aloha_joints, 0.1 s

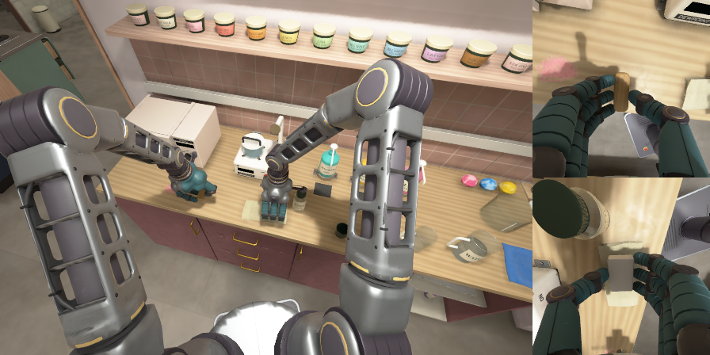R joints 5 45 6 114 -52 31 -112, 601 -165 70, 0 1 -100, -93 35 0, 50, tips 0 -40 231, 37 37 235, 0 38 234, -37 39 234. L joints -5 46 -11 105 -18 17 84, 733 173 93, 21 -11 -97, -33 -94 4, 28, tips 0 29 232, 37 -25 235, 0 -27 235, -37 -25 234. Torso joints 263. Camera 51 -15 1057, 59 -11 -80, -19 -98 0
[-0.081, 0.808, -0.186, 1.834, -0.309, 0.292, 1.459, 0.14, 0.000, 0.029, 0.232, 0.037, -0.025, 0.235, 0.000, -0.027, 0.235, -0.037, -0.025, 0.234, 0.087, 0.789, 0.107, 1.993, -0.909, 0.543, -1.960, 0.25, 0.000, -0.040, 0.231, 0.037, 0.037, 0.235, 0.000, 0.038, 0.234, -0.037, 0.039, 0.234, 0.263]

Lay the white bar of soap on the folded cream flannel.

[-0.085, 0.810, -0.184, 1.837, -0.305, 0.295, 1.460, 0.07, 0.000, 0.014, 0.226, 0.037, -0.017, 0.233, 0.000, -0.019, 0.232, -0.037, -0.018, 0.232, 0.080, 0.800, 0.097, 1.989, -0.916, 0.540, -1.949, 0.18, 0.000, -0.028, 0.228, 0.037, 0.030, 0.233, 0.000, 0.030, 0.232, -0.037, 0.032, 0.233, 0.263]
